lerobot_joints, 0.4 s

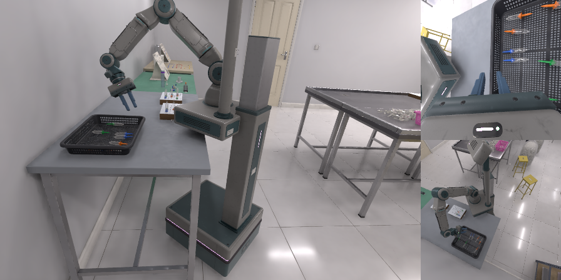R joints -26 44 26 101 9 65 -90, 302 364 130, -59 -2 -80, 58 68 -44, 26. Torso joints 547. Base. Camera -587 969 465, 52 -74 -43, -80 -60 8
{"j1.pos": -25.6, "j2.pos": 43.7, "j3.pos": 25.9, "j4.pos": 100.7, "j5.pos": 9.3, "j6.pos": 64.8, "j7.pos": -90.0, "grip.pos": 23, "t1.pos": 546.7, "forward.pos": 0.0, "left.pos": 0.0, "turn_left.pos": 0.0}

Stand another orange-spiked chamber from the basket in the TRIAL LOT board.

{"j1.pos": -30.8, "j2.pos": 49.9, "j3.pos": 32.7, "j4.pos": 92.1, "j5.pos": -1.7, "j6.pos": 67.9, "j7.pos": -107.8, "grip.pos": 23, "t1.pos": 546.6, "forward.pos": 0.0, "left.pos": 0.0, "turn_left.pos": 0.0}
